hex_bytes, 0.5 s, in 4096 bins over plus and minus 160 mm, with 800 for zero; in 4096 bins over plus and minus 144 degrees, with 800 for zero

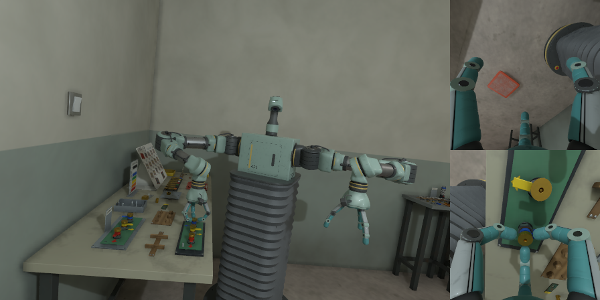R -87 444 1070, -1 100 0, -98 -1 21, 30, tips 0 -23 133, 20 12 132, -20 11 132. L 503 338 880, 0 100 0, -92 0 38, 142, tips 0 82 147, 71 -41 147, -71 -41 147. Base. Camera 488, 1 11 99, 99 -11 0

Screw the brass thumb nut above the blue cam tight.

8048037F8805800475C97800800800800800800800800800800800800800800800000800800800800800800800800800800800800
